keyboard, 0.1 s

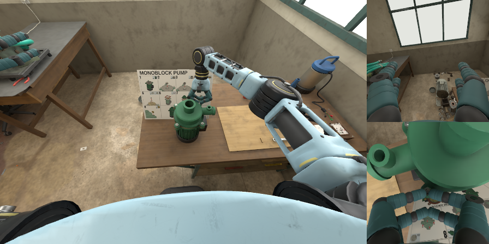R 83 484 423, 1 95 -30, -98 7 20, 3, tips 19 -10 109, 19 9 109, -19 6 108, -19 -6 108. L -456 147 321, -12 7 99, 98 14 11, 112, tips 19 66 131, 19 -66 131, -19 -66 131, -19 66 131. Base. Camera 675, 0 84 54, 100 0 0

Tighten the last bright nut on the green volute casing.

R> d3 r1 s1 i1 e10 l3 x3 thumb 0 2 0 index 0 -1 -1 middle 0 -1 -1 ring 0 2 -1
